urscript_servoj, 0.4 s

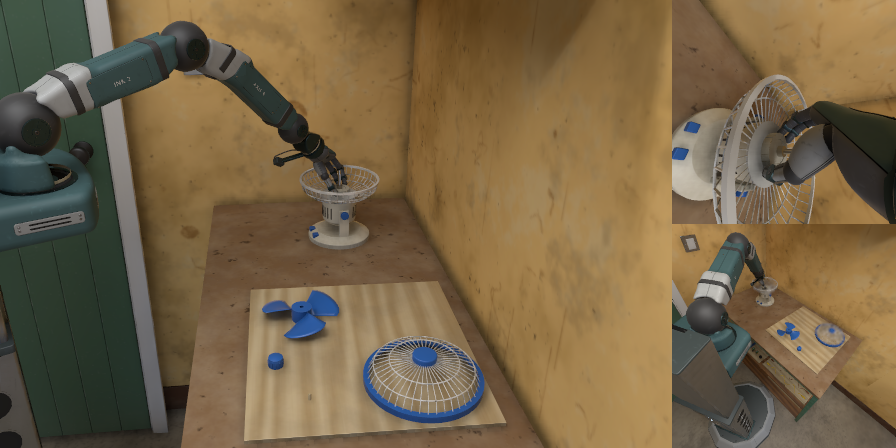R joints -11 67 68 -1 -41, 792 137 147, 33 -34 -88, 73 68 1, 49, tips 16 15 124, 24 79 125, 7 79 125. Torso joints 778. Base. Camera -33 -1189 777, 47 77 -43, 85 -52 1
servoj([-0.1986, 1.1626, 1.1952, -0.0122, -0.7201])
rq_move(125)
set_thumb([0.016, 0.015, 0.124])
set_index([0.024, 0.079, 0.125])
set_middle([0.007, 0.079, 0.125])
set_torso([0.778])
set_base([0.000, 0.000, 0.0000])

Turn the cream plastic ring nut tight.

servoj([-0.1572, 1.2118, 1.0434, 0.2294, 0.0905])
rq_move(172)
set_thumb([0.016, 0.024, 0.123])
set_index([0.024, 0.074, 0.125])
set_middle([0.007, 0.074, 0.125])
set_base([0.000, 0.000, 0.0001])
